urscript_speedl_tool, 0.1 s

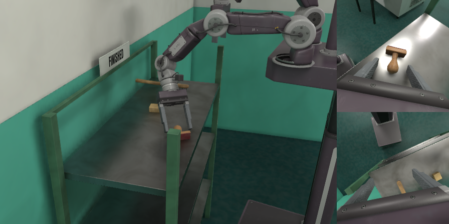R 233 313 1529, 0 100 0, -44 0 -90, 110. L 46 577 1145, 20 76 -61, -95 0 -30, 82. Camera 600, 1 41 91, 100 -2 0

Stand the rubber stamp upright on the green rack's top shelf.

speedl(in_tool([0.000, 0.000, 0.000, 0.00, 0.00, 0.00]), a=5) # right
rq_move(0) # right
speedl(in_tool([0.000, 0.000, 0.000, 0.00, 0.00, 0.00]), a=5) # left
rq_move(158) # left
